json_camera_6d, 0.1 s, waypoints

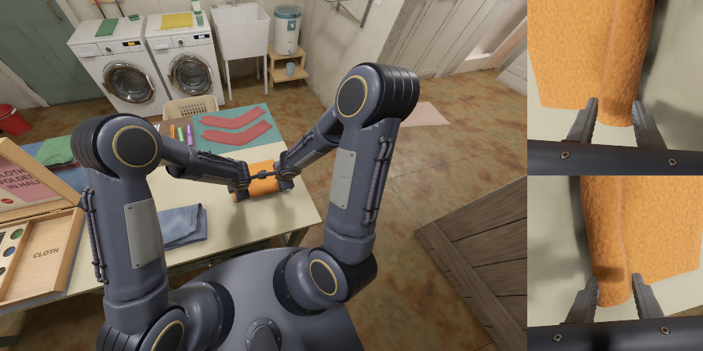R 66 30 800, -8 30 95, -27 -92 27, 38. L -93 67 777, -8 31 95, 27 92 -28, 38. Base. Head -16 56. Camera 1556, 0 -56 -83
{"right": {"position": [0.066, 0.030, 0.800], "rotation": [-0.960, 0.236, -0.154, -0.271, -0.924, 0.271], "gripper": 0.038}, "left": {"position": [-0.093, 0.067, 0.777], "rotation": [0.959, -0.236, 0.157, 0.272, 0.922, -0.276], "gripper": 0.038}, "base": [0.000, 0.000, 0.000], "head": [-0.282, 0.971]}

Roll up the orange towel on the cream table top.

{"right": {"position": [0.069, 0.039, 0.798], "rotation": [-0.959, 0.239, -0.153, -0.267, -0.943, 0.199], "gripper": 0.038}, "left": {"position": [-0.091, 0.075, 0.775], "rotation": [0.959, -0.233, 0.163, 0.262, 0.946, -0.189], "gripper": 0.038}, "base": [0.000, 0.000, 0.000], "head": [-0.282, 0.971]}
